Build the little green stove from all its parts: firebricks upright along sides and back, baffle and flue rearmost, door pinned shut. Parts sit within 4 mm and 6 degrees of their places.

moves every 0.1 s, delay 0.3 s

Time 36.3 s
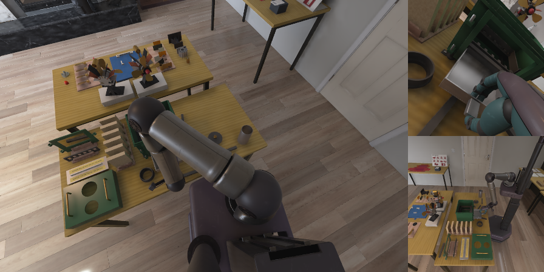C562 R455729320496599512458488590029t515526624i523570626m506570626r490543556l478542551e464598314

R486499533
R488499527
R493499517
R496498509
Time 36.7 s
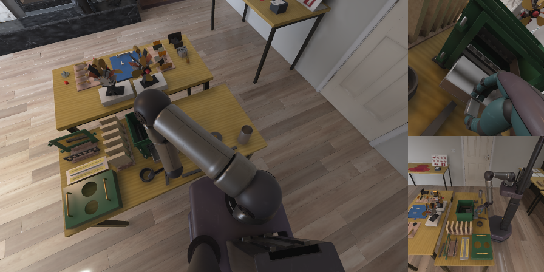C562 R450729333495599512456488589029t515526624i523570626m506570626r490543556l478542551e467595318

R499498503
hold
hold
R501499499500500500500t501515496i499491498m500490496
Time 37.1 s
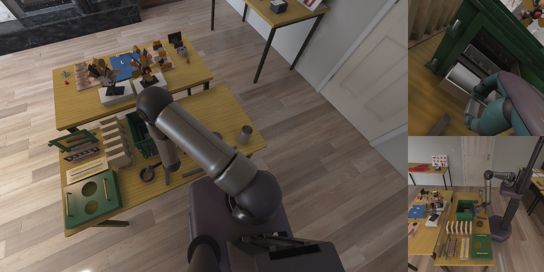C562 R447729338495599512456487589029t515526624i523570626m506570626r490543556l478542551e469595320

R501498499t500505499i500497499m500497499
Rt500499500i500501500m500501500
R501497499t500497500i500503500m500503500
R501492499t500496500i500505500m500505500
R502487498
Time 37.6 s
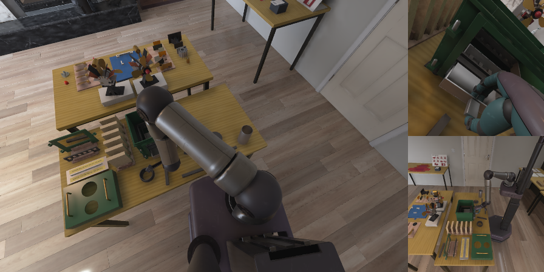C562 R447729339496599511456488589032t515524625i524571626m506571626r490543556l478542551e469594320

R503484493503498502500t500497500i500501500m500502500r500499502l500499501
R506485486506497504500m500499500r500497503l501497503
R512493472513494508500r500499505l500499504
R516502460518491511500m500499499r500499503l500499503
